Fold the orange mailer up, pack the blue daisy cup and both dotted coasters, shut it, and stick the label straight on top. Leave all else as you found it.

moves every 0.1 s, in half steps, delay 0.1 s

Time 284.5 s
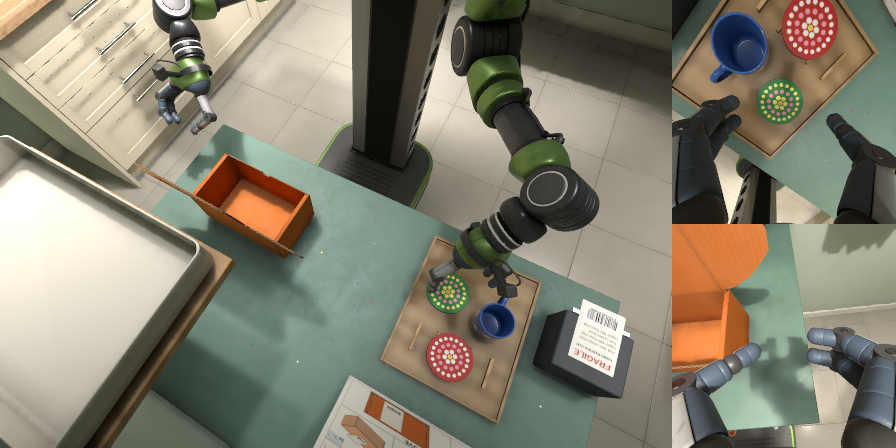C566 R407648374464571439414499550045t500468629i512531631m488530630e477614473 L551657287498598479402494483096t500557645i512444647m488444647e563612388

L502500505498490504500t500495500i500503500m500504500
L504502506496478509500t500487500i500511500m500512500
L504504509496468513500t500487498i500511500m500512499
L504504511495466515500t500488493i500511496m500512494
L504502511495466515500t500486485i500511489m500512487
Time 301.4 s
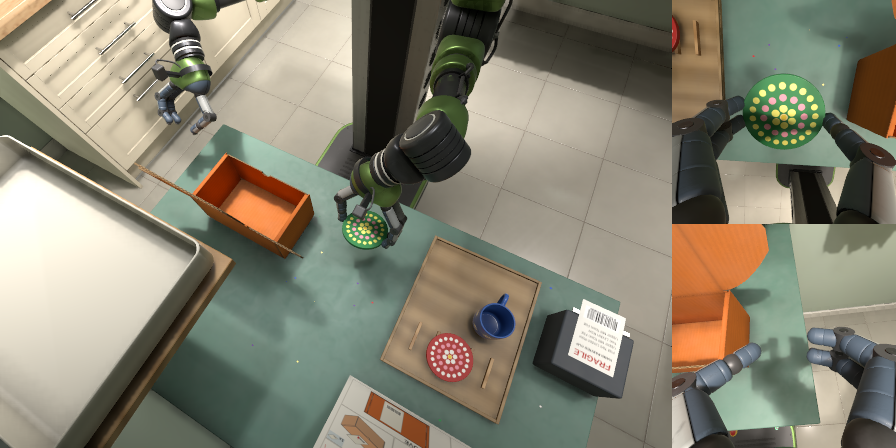C566 R407648374464570439414500550045t500468629i512531631m488530630e477614473 L504651314487595472413502550083t500551645i512451647m488451647e557614400

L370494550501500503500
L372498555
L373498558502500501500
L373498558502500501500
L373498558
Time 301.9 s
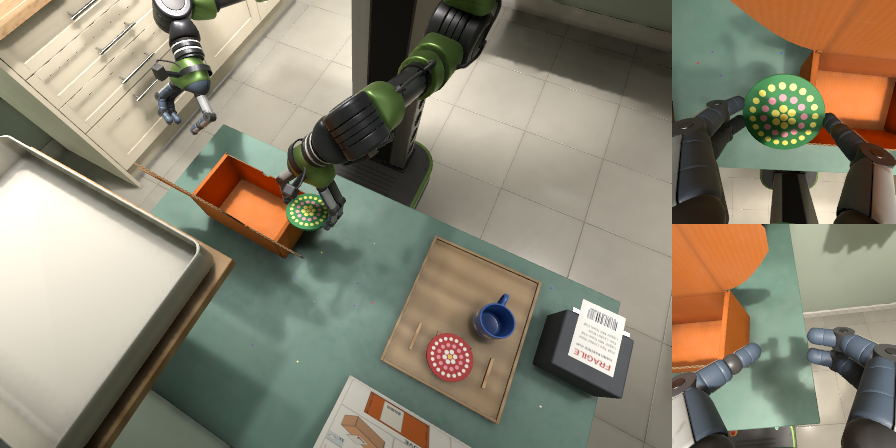C566 R407648374464570439414500550045t500468629i512531631m488530630e477614473 L476650324485595473413501550083t500551645i512451647m488451647e552614397

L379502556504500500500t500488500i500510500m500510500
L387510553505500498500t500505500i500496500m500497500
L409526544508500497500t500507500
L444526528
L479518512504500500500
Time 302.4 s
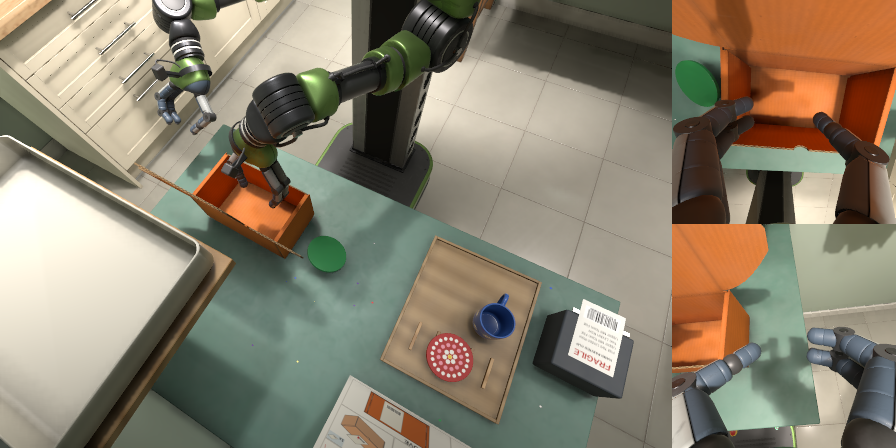C566 R407648374464570439414500550045t500468629i512531631m488530630e477614473 L451651336487596476413501550069t500544646i512457647m488457647e541611394

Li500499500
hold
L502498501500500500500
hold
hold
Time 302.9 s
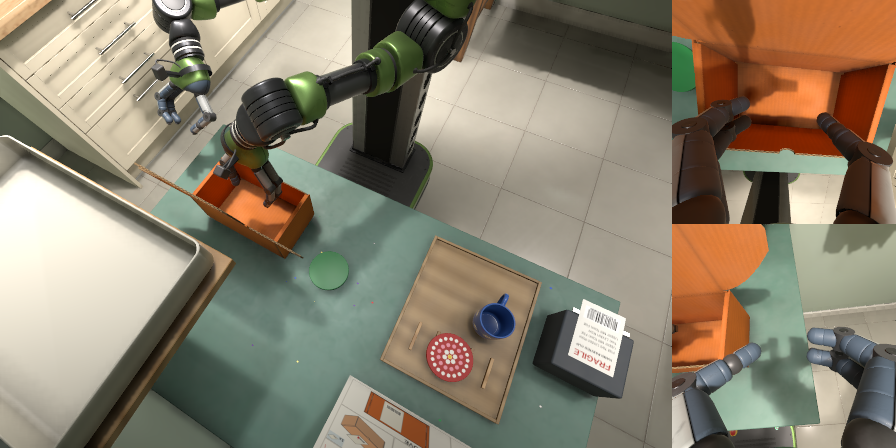C566 R407648374464570439414500550045t500468629i512531631m488530630e477614473 L448654338487597478413500550074t500546645i512455647m488455647e539611393

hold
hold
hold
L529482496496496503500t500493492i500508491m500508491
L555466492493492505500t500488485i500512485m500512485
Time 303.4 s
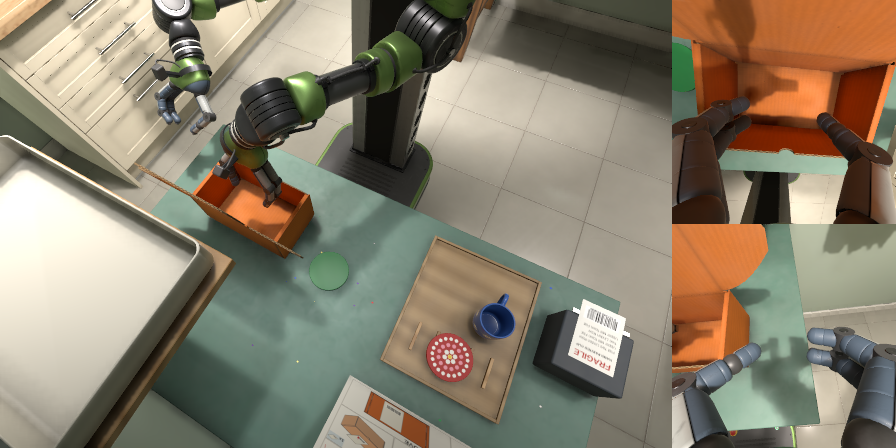C566 R407648374464570439414500550045t500468629i512531631m488530630e477614473 L448654338488597478413500550073t500546645i512455646m488456646e539611393

L580462479492490507500t500488486i500511486m500511486
L590468467495488506500t500493498i500503499m500503499
L597484448501486507500t500499497i500501497m500501497
L604494435504486506500t500495498i500504498m500503498
L607502428505486507500t500486492i500511494m500511494
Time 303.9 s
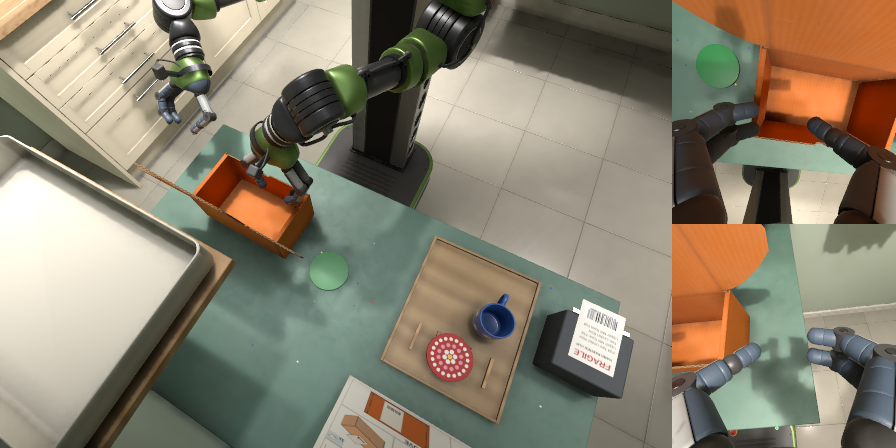C566 R407648374464570438414500550045t500468629i512531631m488530630e477614473 L465648330485595474409497542048t500533633i512468633m488468633e548613397

L605506427508486506500t500500499i500500499m500500499
L596520427510486507500t500505500i500497500m500497500
L585540428512488508500
L571564428513490509500
L560580429515492510500
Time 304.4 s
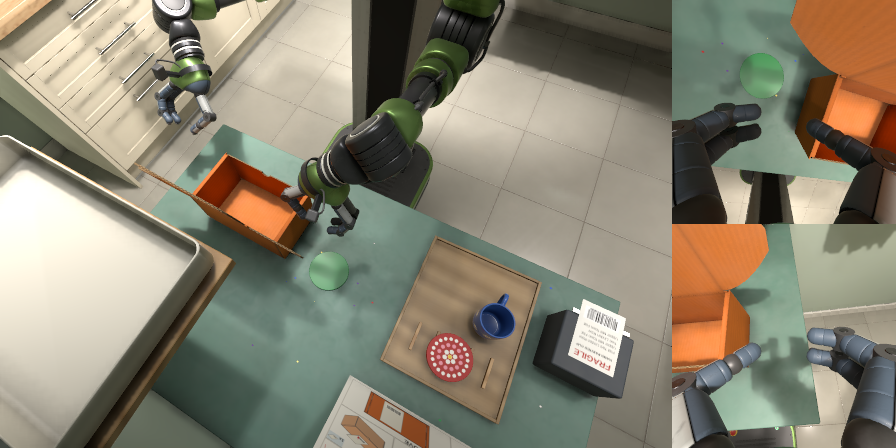C566 R407648374464570438414500550045t500468629i512531631m488530630e477614473 L485652314481596479406489533045t500532630i512470631m488469631e553614396

L553588428515492510500
L549586433515494510500
L537560453511496505500
hold
L506506496
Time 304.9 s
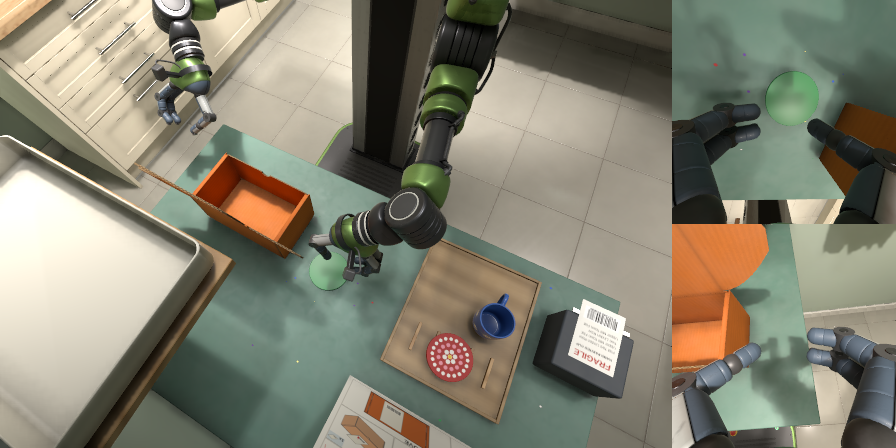C566 R407648374464570439414500550045t500468629i512531631m488530630e477614473 L495668301476596489406480527046t500532630i512469631m488469631e552611384

hold
hold
Lt500500507
L500500500t500494508
Lt500497508
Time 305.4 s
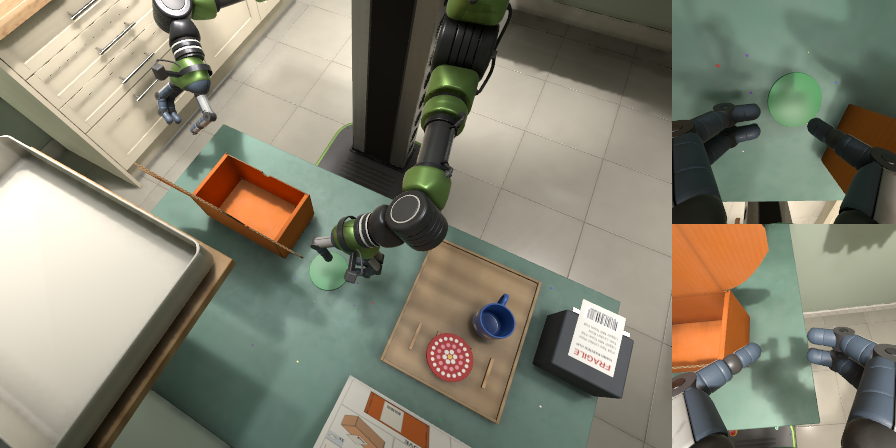C566 R407648374464570439414500550045t500468629i512531631m488530630e477614473 L495669300476597489406480527047t500533634i512469631m488469631e552611383

Lt500504507
Lt500510506
Lt500512506
Lt500512505
Lt500513504
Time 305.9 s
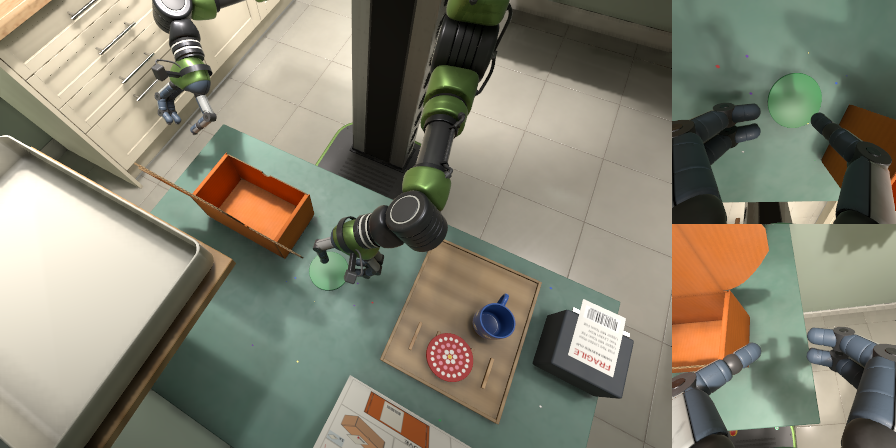C566 R407648374464570439414500550045t500468629i512531631m488530630e477614473 L495670300476597489406480527055t500541644i512469631m488469631e552611383

Lt500514502
Lt500514501
Lt500514500
Lt500514499
Lt500513498
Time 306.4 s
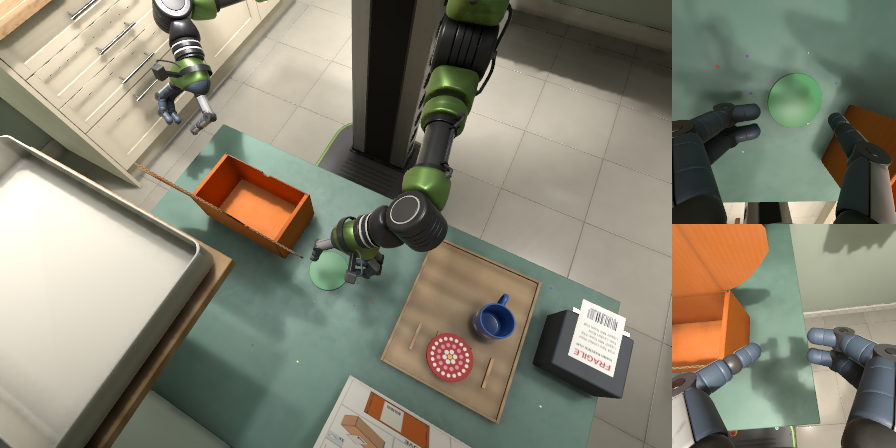C566 R407648374464570439414500550045t500468629i512531631m488530630e477614473 L495670300476597489406480527076t500562648i512469631m488469631e552611383

Lt500513497
Lt500511497
hold
hold
hold
L489532499515498492500
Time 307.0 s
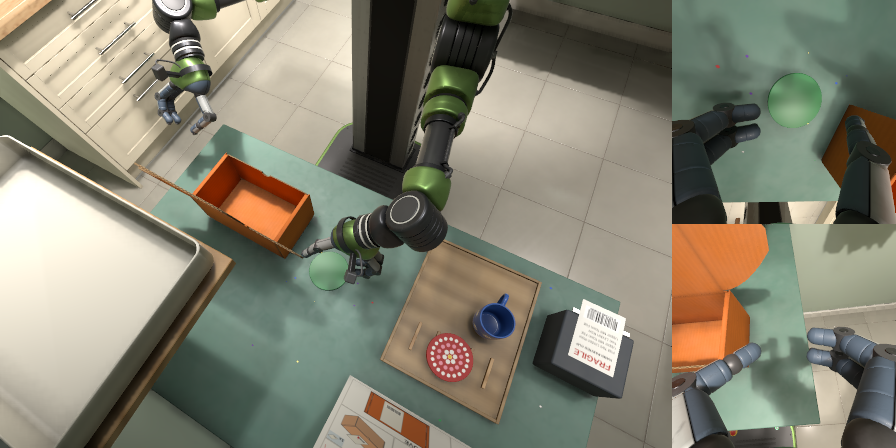C566 R407648374464570439414500550045t500468629i512531631m488530630e477614473 L495670300476597489406480527093t500579644i512469631m488469631e552611383

L481562497528498485500
L481572497528500485500
L487560500519500489500
L496546503
L501536503
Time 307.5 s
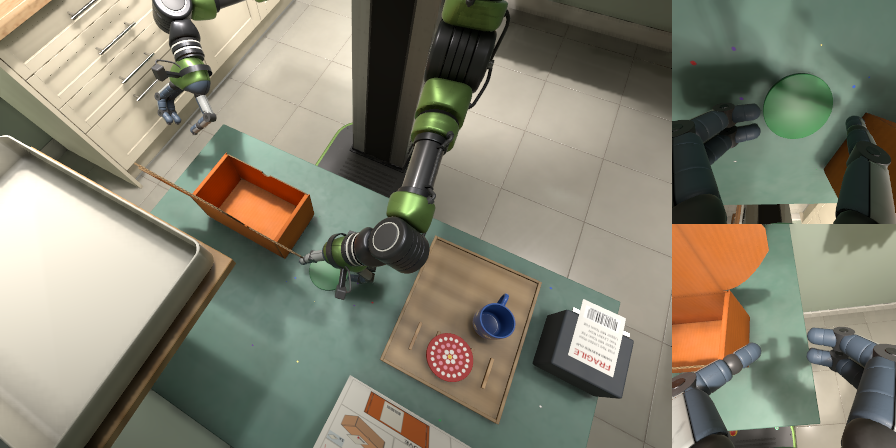C566 R407648374464570439414500550045t500468629i512531631m488530630e477614473 L493680300484599503404484524094t500580644i512469631m488469631e548606373

L503524504
hold
hold
hold
L499500502t500492502
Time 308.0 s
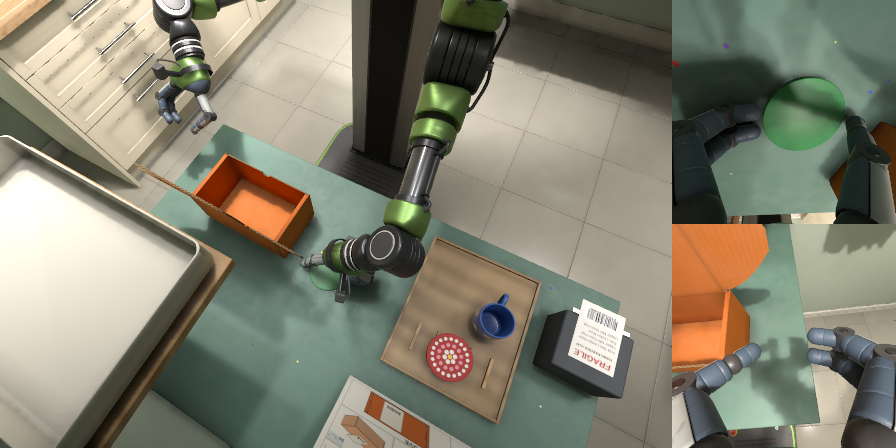C566 R407648374464570438414500550045t500468629i512531631m488530630e477614473 L493685300485599503404485523093t500580644i512470630m488469630e547605371

Lt500484502
hold
Lt500490500
Lt500500502i500502500m500503500
Lt500499502i500504499m500504499
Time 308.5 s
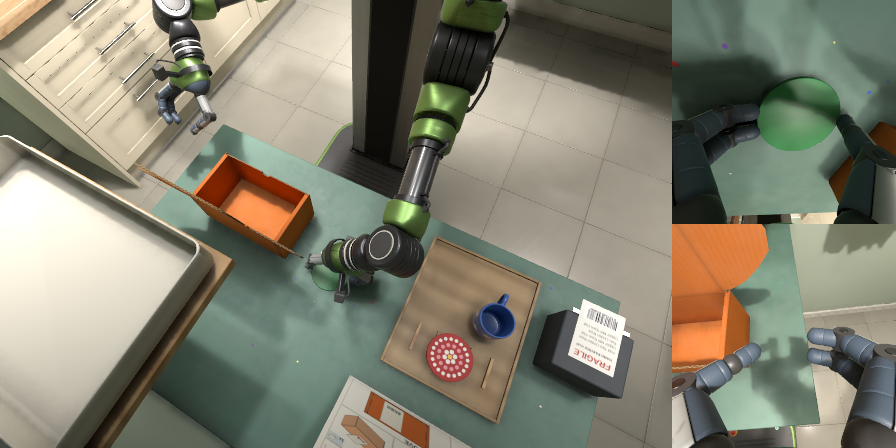C566 R407648374464570439414500550045t500468629i512531631m488530630e477614473 L492685300485599504404485523083t500568645i512468631m488468631e547605371

hold
Lt500495501i500505499m500504499
hold
hold
hold
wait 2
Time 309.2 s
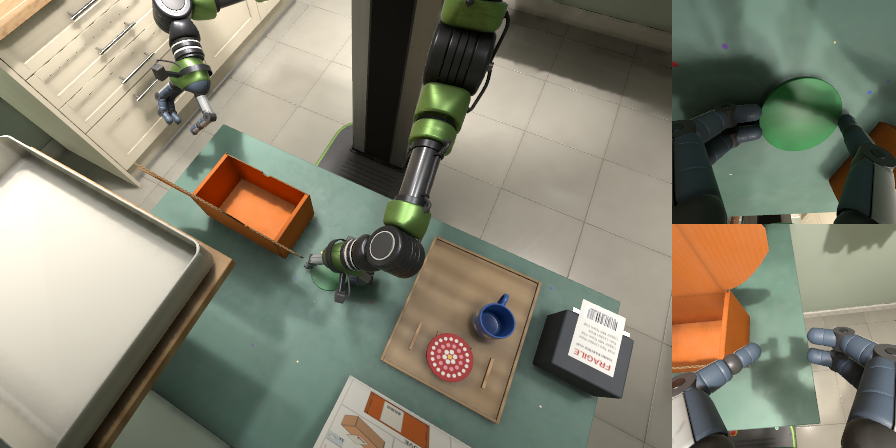C566 R407648374464570439414500550045t500468629i512531631m488530630e477614473 L492685300485599504404484523082t500570645i512471630m488471630e547605371

L499498502
L499492502497500492500
L499488502495500482500
L497482501495500475500
L499482502495500475500
L504482500494502477500
L514486498495502479500
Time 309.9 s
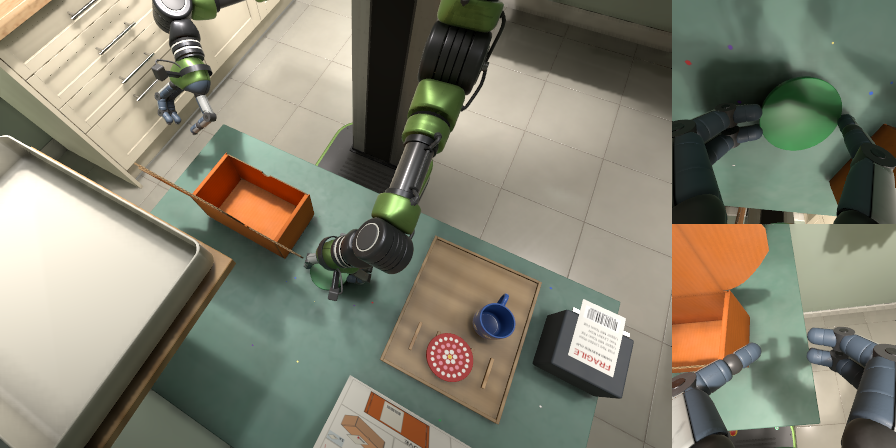C566 R407648374464570439414500550045t500468629i512531631m488530630e477614473 L492683300496600501403496524082t500570645i512471630m488471630e545606372

L530492493496506485500
L546496487499508493500
L558498482499510497500
L563500480500510500500
L563500480500510500500
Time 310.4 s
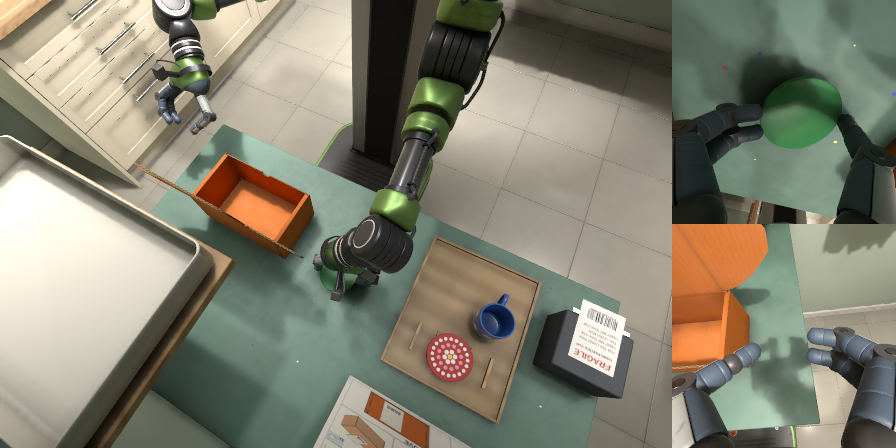C566 R407648374464570439414500550045t500468629i512531631m488530630e477614473 L498681298505600498404505527081t500570645i512472630m488472630e546606372

L563500482500512500500
L563498482501512498500
L561498481499510497500
L563500480499510497500
L563500482498510499500
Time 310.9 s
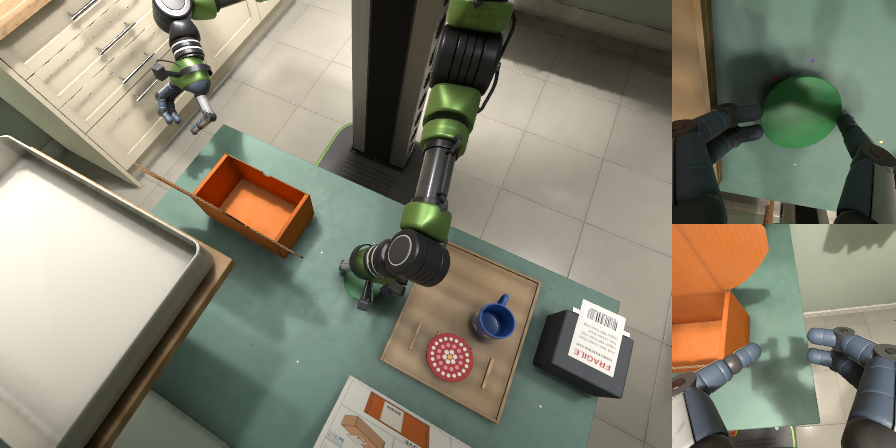C566 R407648374464570439414500550045t500468629i512531631m488530630e477614473 L512681293505600498407505536080t500569645i512472630m488472630e549605369

L560500483500510500500
L557500484500508500500
L552500486
L546500487
L534504490503500504500
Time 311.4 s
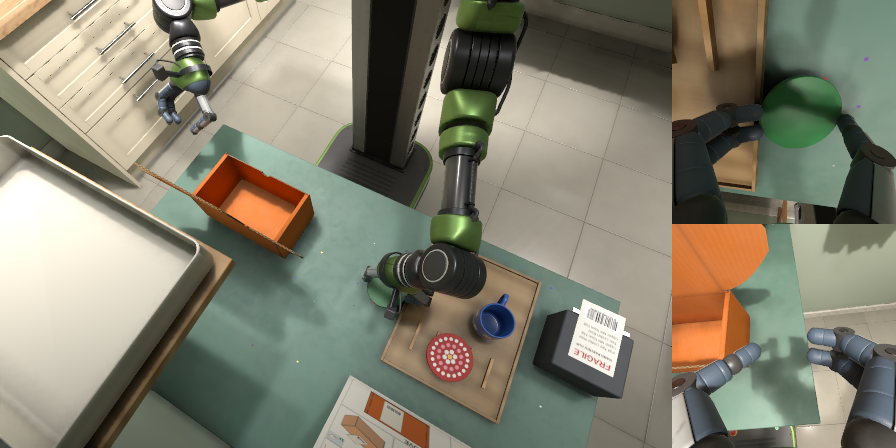C566 R407648374464570439414500550045t500468629i512531631m488530630e477614473 L525681289504600497409505542080t500570645i512472630m488472630e553604365

L521508495506500510500
L510508498505500512500
hold
hold
hold
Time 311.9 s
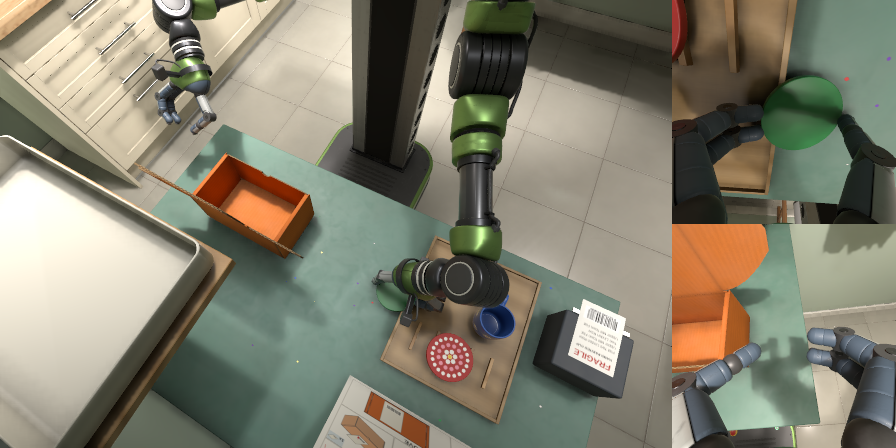C566 R407648374464570439414500550045t500468629i512531631m488530630e477614473 L529682287499600500409498542080t500570645i512472630m488473630e556602362

Lt500496501
Lt500499500i500501500
L499498502t500501500i500499500m500499500
Lt500502500i500498500m500498500
Lt500503500i500496501m500496500
Lt500504501i500495504m500495503
Li500483516m500484515
Lt500501500i500464515m500464516
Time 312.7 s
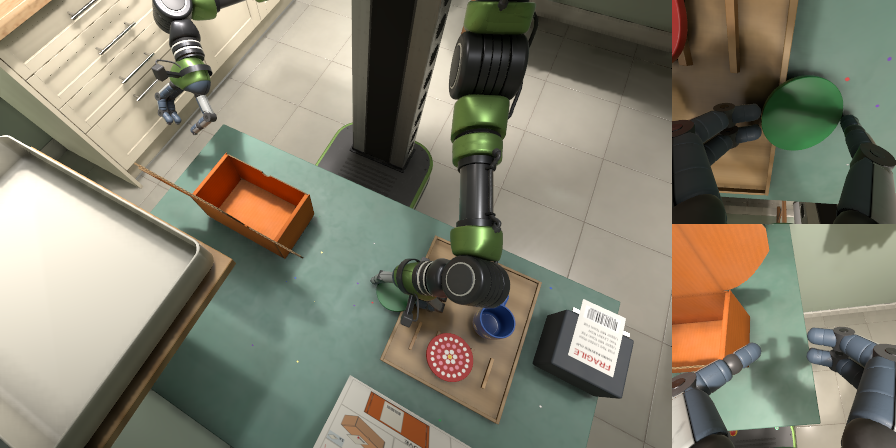C566 R407648374464570439414500550045t500468629i512531631m488530630e477614473 L529682287499600500409499542089t500575645i512469631m488469630e556602362

Lt500499500i500466510m500465511
Li500467503m500469503
Li500478498m500476498
Li500495499m500478496
Li500502500m500482495
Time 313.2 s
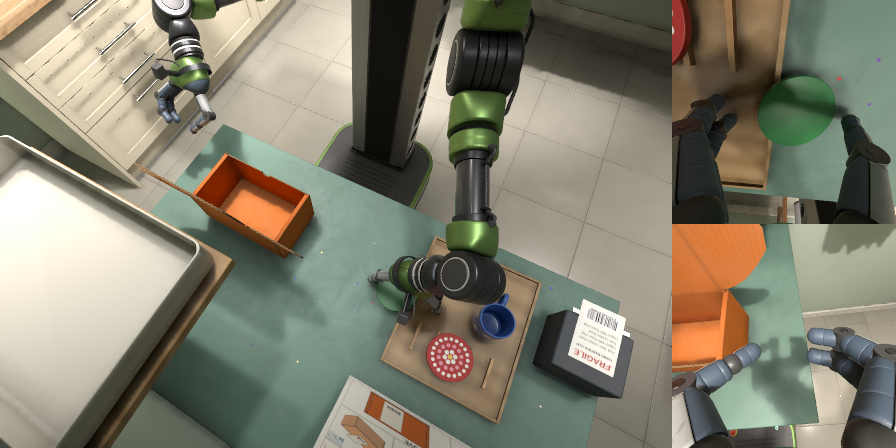C566 R406648374464570438414500550045t500468629i512531631m488530630e477614473 L528680287501600499409501542126t500575645i512426646m488435648e555602362

Li500504501
L504504504i500504501m500497499
L502500505i500504502m500507503
L502496505t500498500i500505502m500510503
L502490505t500497500m500509503
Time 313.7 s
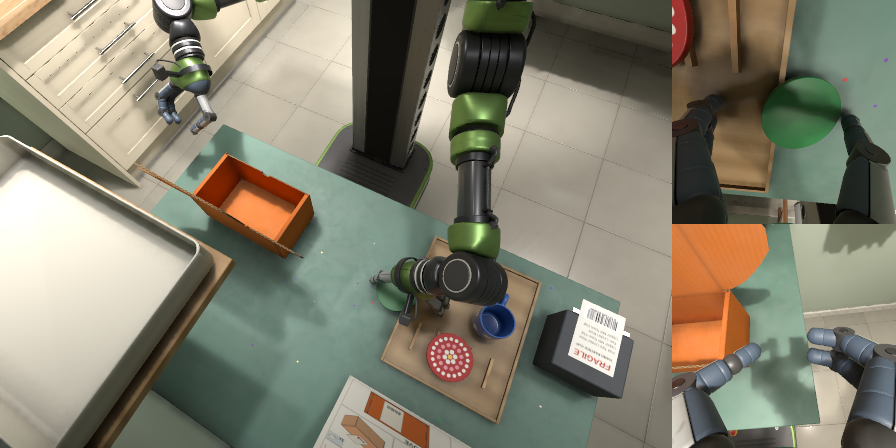C566 R407648374464570438414500550045t500468629i512531631m488530630e477614473 L529681287500600499409501542126t500575645i512426645m488420644e555602363

L500482504i500505502m500507502
L500466504501498503500i500504502m500505501
L498454504499492502500i500501500m500502500
L497458505495470502500i500499499
L495470506489444504500i500498499m500499500
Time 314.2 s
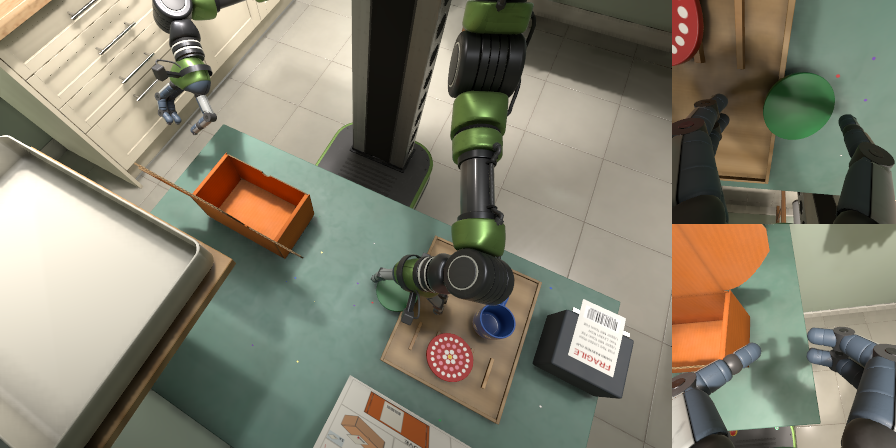C566 R407648374464570439414500550045t500468629i512531631m488530630e477614473 L529676287499600500409499541124t500572645i512432648m488431647e556603365

L492480507485426504500m500499500
L492482507484420505500
L492484507482420505500i500499500
L492484507482420505500
L489484508482418505500
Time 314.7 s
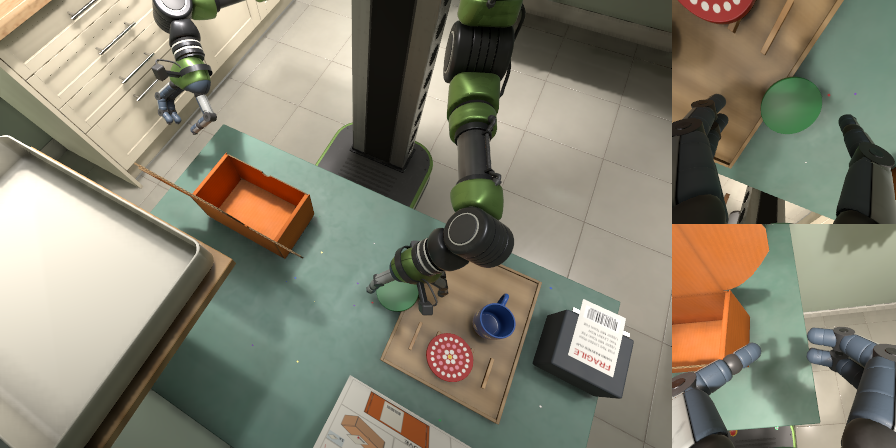C566 R407648374464570439414500550045t500468629i512531631m488530630e477614473 L528671288499599490400498492126t500572645i512429647m488429646e557610381

L489484508482418505500
L492484507482418505500
L492486507483420503500
L490486506483420503500
L490486506483424503500
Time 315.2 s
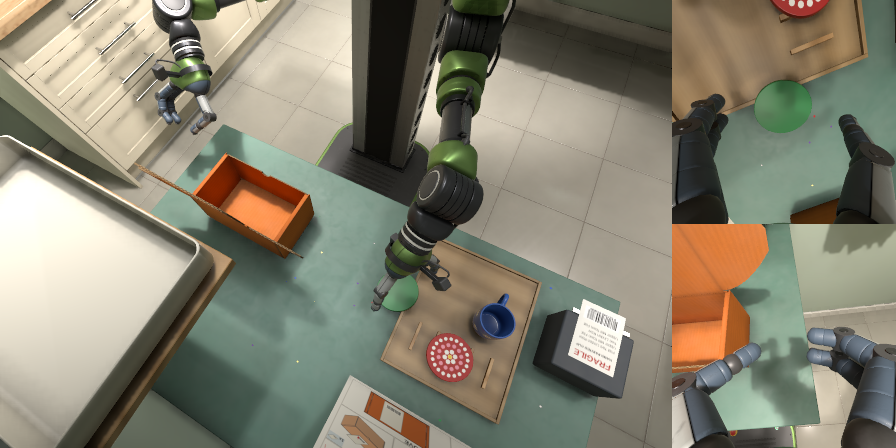C566 R407648374464570439414500550045t500468629i512531631m488530630e477614473 L526668289506598479423491437126t500572645i512429647m488429646e558614396

L491488504487446505500
L496492503492472503500
hold
hold
hold
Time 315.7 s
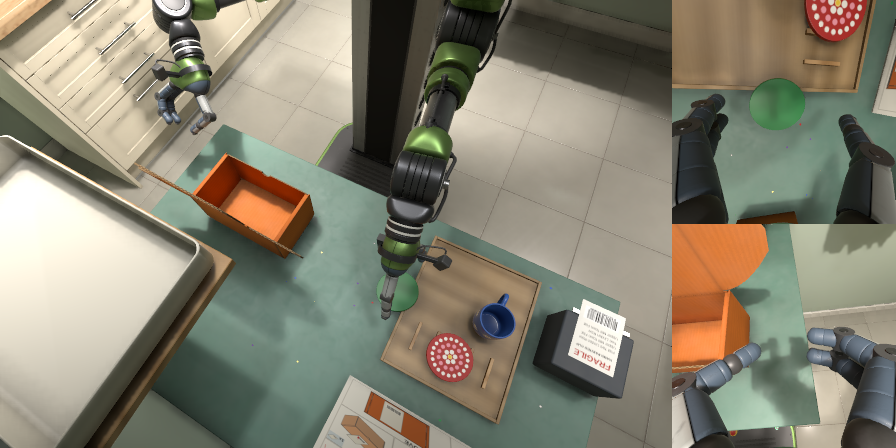C566 R407648374464570439414500550045t500468629i512531631m488530630e477614473 L525666289512596474450484415126t500572645i512429647m488429646e557614400

L499512502505500498500t500496500i500504500m500505500
L497524501511500496500t500488500i500512500m500512500
L498534499514500494500t500488500i500512500m500512500
L498536499517500493500t500496500i500499500m500501500
L498536499517500493500t500491501i500507501m500507501
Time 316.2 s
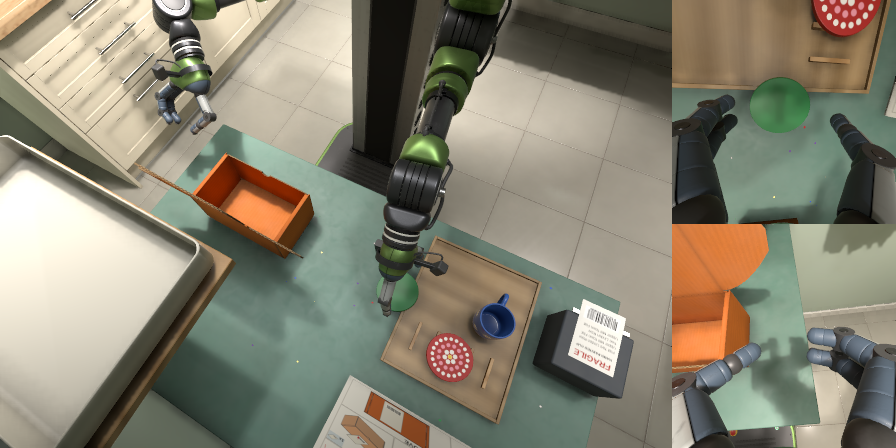C566 R407648374464570439414500550045t500468629i512531631m488530630e477614473 L524670289515597480449490414103t500561646i512440647m488441647e556614397

L498534499516500495500t500497500i500503500m500504500
L500534500513500495500i500503499m500504499
L502532501t500499500i500499500m500500499
L502530501505500498500t500485500i500510501m500510501
L499528502505500498500t500501500i500502500m500499500
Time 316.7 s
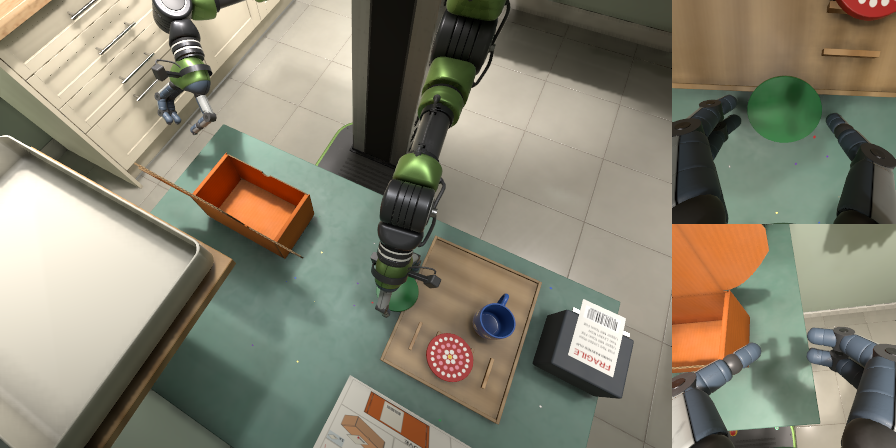C566 R407648374464570439414500550045t500468629i512531631m488530630e477614473 L524678289519598490449501414096t500556646i512442647m488444646e554613390

L499520502t500504499m500498500
Lt500508499
hold
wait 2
Lt500491500i500507500m500508500
Lt500498500i500501500m500501500
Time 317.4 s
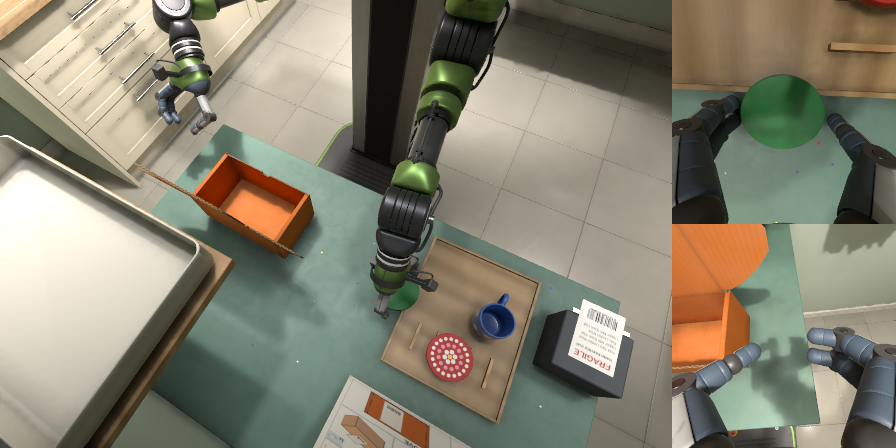C566 R407648374464570439414500550045t500468629i512531631m488530630e477614473 L524681289519598492449503414097t500558645i512444647m488444647e553612389

Lt500494500i500504500m500504500
Lt500495500i500504500m500505500
Lm500504500
Lt500499500i500504500m500499500
Lt500496500i500502500m500503500
Lt500491500i500505500m500507500
Lt500487500i500508500m500510500
hold
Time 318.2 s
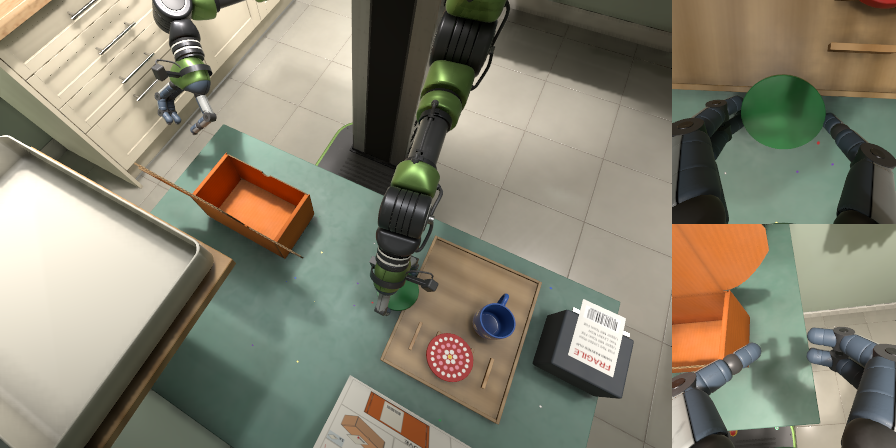C566 R407648374464570439414500550045t500468629i512531631m488530630e477614473 L524681289519598492449503414083t500550645i512449647m488449646e553612389

Lt500487500i500510500m500511500
hold
L501492503
L501482503
L501458503492500503500
L501428503479500507500
L502402505466500510500
L504388506461500512500
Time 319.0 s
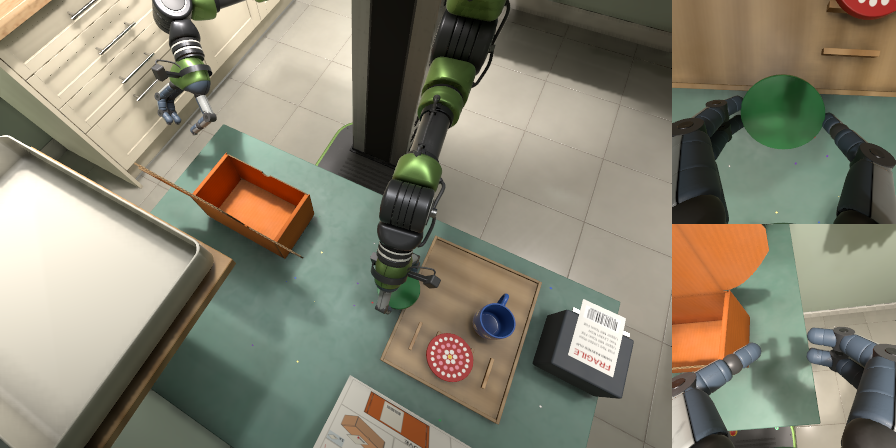C566 R407648374464570439414500550045t500468629i512531631m488530630e477614473 L524676289518598488449498414083t500550645i512450647m488450646e554613392

L504404506466500510500
L501442503
L500476500
hold
L500498500
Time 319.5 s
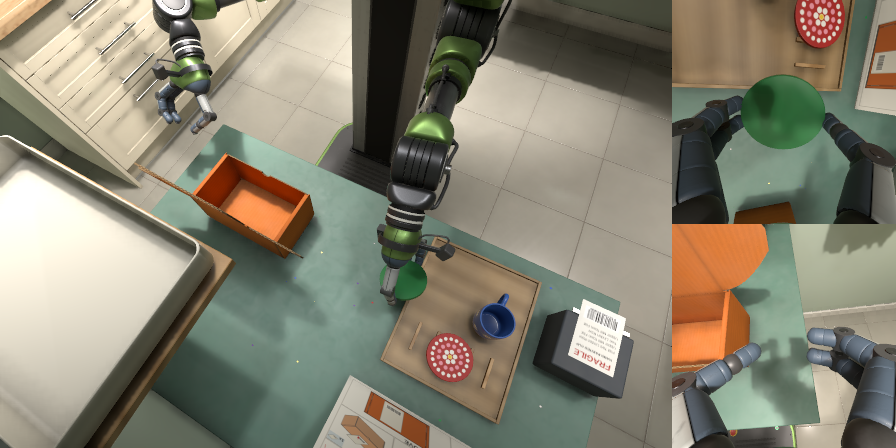C566 R407648374464570438414500550045t500468629i512531631m488530630e477614473 L524659290512594468450478416083t500550645i512450647m488450646e558615402

hold
L488494514499512497500
L465486534502534492500
L445480553504554487500
L430476564505566485500
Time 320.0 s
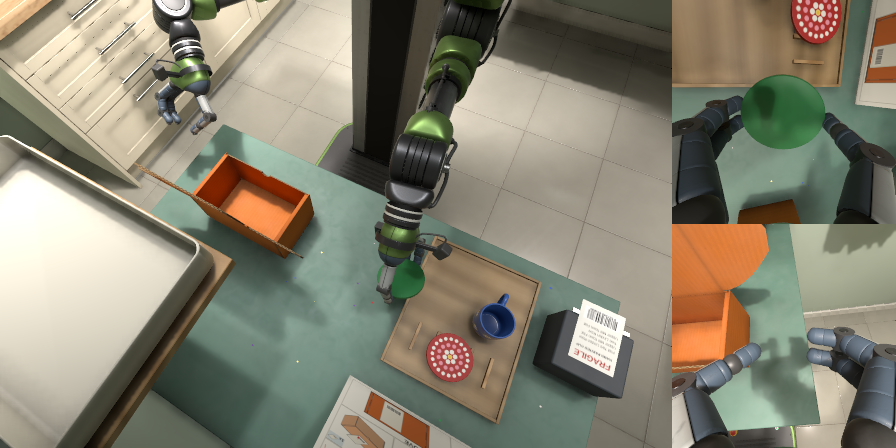C566 R407648374464570439414500550045t500468629i512531631m488530630e477614473 L522658291511594468444479420083t500550645i512450647m488450646e558615403

L428476565506568483500
L428474565506570483500
L430474565506570483500
L430474565505570485500
L423478565505566485500
